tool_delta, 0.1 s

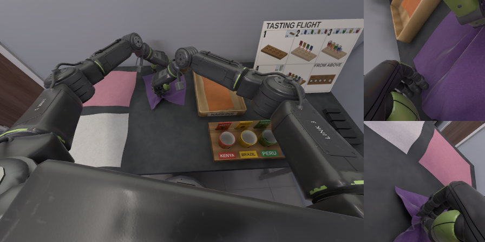R -86 495 427, 1 100 9, -100 0 5, 0, tips 14 55 118, 21 59 126, 3 57 125, -13 53 122, -28 54 109. L -108 520 608, -8 95 31, -99 -4 -15, 49, tips 14 -14 124, 21 -79 125, 4 -79 125, -12 -79 122, -27 -81 109. Base. Head 10 60. Camera 538, 0 87 50, 100 0 0

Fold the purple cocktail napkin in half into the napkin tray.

R499500493500500500500t506520487i499477490m502491496r500500500l500500500 L500499501500500500501t500500500i500497500m500500500r500500500l500500500 B500500500 E500500
